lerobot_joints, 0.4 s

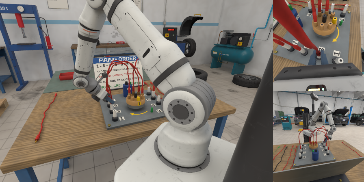R joints -1 41 112 -53 53 147, 521 -133 94, -14 -64 -75, -98 21 0, 13. Torso joints 526. Base. Camera -31 344 475, 56 -72 -40, -79 -61 0
{"j1.pos": -1.2, "j2.pos": 40.6, "j3.pos": 112.3, "j4.pos": -53.3, "j5.pos": 52.8, "j6.pos": 146.5, "grip.pos": 12, "t1.pos": 526.1, "forward.pos": 0.0, "left.pos": 0.0, "turn_left.pos": 0.0}

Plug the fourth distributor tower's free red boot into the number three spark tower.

{"j1.pos": -1.2, "j2.pos": 40.5, "j3.pos": 112.3, "j4.pos": -53.2, "j5.pos": 52.9, "j6.pos": 146.3, "grip.pos": 26, "t1.pos": 526.7, "forward.pos": -0.2, "left.pos": 0.0, "turn_left.pos": 0.0}
